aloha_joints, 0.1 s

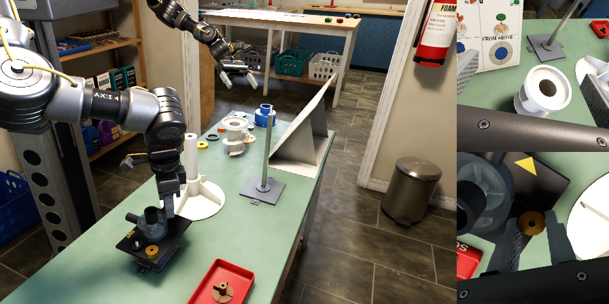R joints 38 41 -64 84 -72 -35 93, 432 -327 844, 0 0 -100, -44 90 0, 27. L joints 23 50 -48 90 -23 11 -128, 550 246 985, 53 -74 -41, -76 -63 17, 110. Torso joints 940. Base. Camera 649 -891 1356, -11 86 -51, 99 14 2
[0.403, 0.869, -0.838, 1.565, -0.400, 0.195, -2.238, 1.00, 0.659, 0.708, -1.116, 1.468, -1.261, -0.615, 1.620, 0.24, 0.940, 0.000, 0.000, 0.000]

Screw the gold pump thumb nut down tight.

[0.403, 0.869, -0.837, 1.564, -0.400, 0.196, -2.238, 1.00, 0.638, 0.700, -1.073, 1.461, -1.279, -0.632, 1.813, 0.20, 0.940, 0.000, 0.000, 0.000]
